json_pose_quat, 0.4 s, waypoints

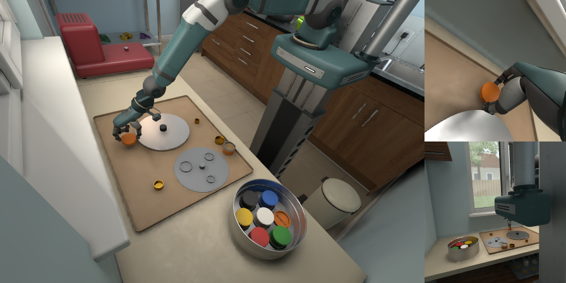R 728 -154 48, 1 0 -100, 97 -24 1, 32, tips 15 15 124, 15 80 125, 6 44 70. Base. Camera 815 434 626, -46 -53 -71, -83 54 14
{"arm": {"position": [0.728, -0.154, 0.048], "rotation": [0.003, 0.789, 0.615, 0.002], "gripper": 0.032, "thumb": [0.015, 0.015, 0.124], "index": [0.015, 0.080, 0.125], "middle": [0.006, 0.044, 0.070]}, "base": [0.000, 0.000, 0.000]}

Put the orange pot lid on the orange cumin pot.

{"arm": {"position": [0.644, -0.102, 0.062], "rotation": [0.000, 0.793, 0.609, 0.001], "gripper": 0.017, "thumb": [0.016, 0.028, 0.122], "index": [0.016, 0.066, 0.123], "middle": [0.006, 0.044, 0.065]}, "base": [0.000, 0.000, 0.001]}
